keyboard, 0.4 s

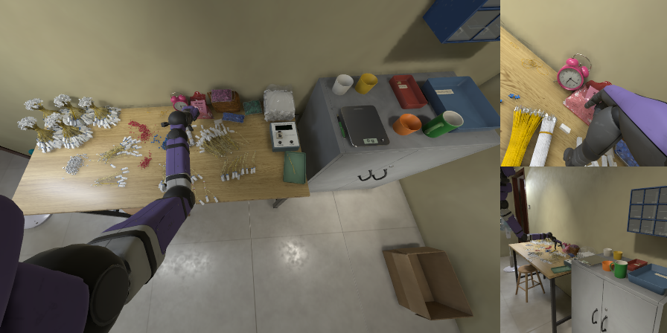R -314 748 554, -1 99 12, -7 -13 99, 52, tips 15 -1 122, 16 95 121, 7 37 87, -9 32 78, -19 32 71. Base. Camera 813, 0 93 36, 100 0 0

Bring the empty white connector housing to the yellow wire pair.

> x23 thumb 1 12 -15 index 0 -12 -15
